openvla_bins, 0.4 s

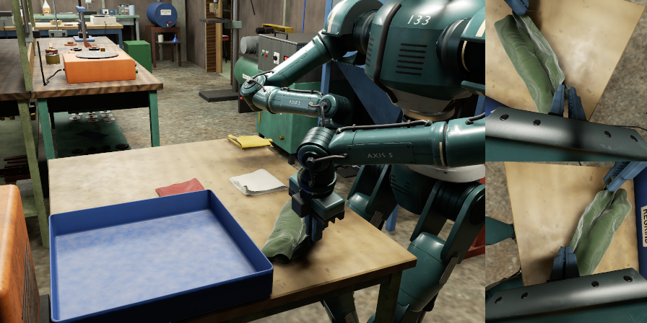R 194 81 1031, -10 99 -2, -84 -10 -54, 2. L 143 142 881, 7 78 62, 51 51 -69, 9. Base. Camera 518, 2 -93 -37

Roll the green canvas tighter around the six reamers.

117 123 130 103 181 126 8 118 124 127 135 88 89 17 128 128 128
